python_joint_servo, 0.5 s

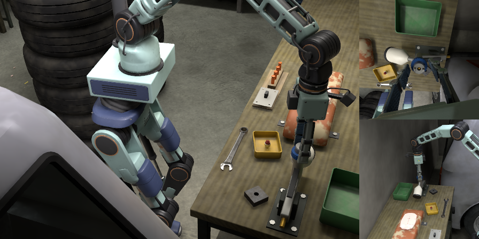R joints 23 43 -8 75 6 62 138, 559 -275 187, 0 0 -100, 18 -98 0, 56. Torso joints 402. Base. Camera 496 -1119 899, -23 76 -61, 96 26 -4
arm.servo_j([0.397, 0.747, -0.135, 1.308, 0.103, 1.087, 2.413])
arm.gripper.move(0.056)
torso.move(0.402)
base.move(0.000, 0.000, 0.000)

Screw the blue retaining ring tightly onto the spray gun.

arm.servo_j([0.504, 0.741, 0.044, 1.312, -0.038, 1.081, 1.755])
